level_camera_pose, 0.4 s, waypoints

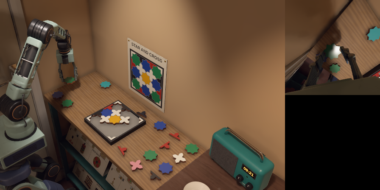R -434 1145 1614, 0 100 0, 98 -1 17, 65. Base. Camera 1241, 0 62 78, 100 0 0
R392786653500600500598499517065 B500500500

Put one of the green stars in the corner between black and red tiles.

R392786653501600500598499517055 B500491500
